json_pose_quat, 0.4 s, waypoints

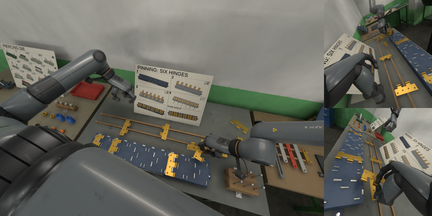R 364 -74 94, -6 9 -99, 33 94 7, 0, tips 17 36 108, 24 53 110, 6 45 64, -13 42 57. L 399 379 178, -21 -6 -98, -36 93 2, 30, tips 17 -15 108, 27 -78 109, 6 -44 75, -13 -40 67. Base. Head 26 54. Camera 116 32 675, 53 26 -81, 44 -90 0
{"right": {"position": [0.364, -0.074, 0.094], "rotation": [0.037, -0.168, -0.984, -0.040], "gripper": 0.000, "thumb": [0.017, 0.036, 0.108], "index": [0.024, 0.053, 0.110], "middle": [0.006, 0.045, 0.064], "ring": [-0.013, 0.042, 0.057]}, "left": {"position": [0.399, 0.379, 0.178], "rotation": [0.109, 0.184, -0.977, 0.008], "gripper": 0.030, "thumb": [0.017, -0.015, 0.108], "index": [0.027, -0.078, 0.109], "middle": [0.006, -0.044, 0.075], "ring": [-0.013, -0.040, 0.067]}, "base": [0.000, 0.000, 0.000], "head": [0.450, 0.940]}

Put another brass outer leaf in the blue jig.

{"right": {"position": [0.300, -0.070, 0.071], "rotation": [0.048, -0.030, -0.997, -0.045], "thumb": [0.021, 0.054, 0.098], "index": [0.023, 0.035, 0.095]}, "left": {"ring": [-0.013, -0.041, 0.066]}}
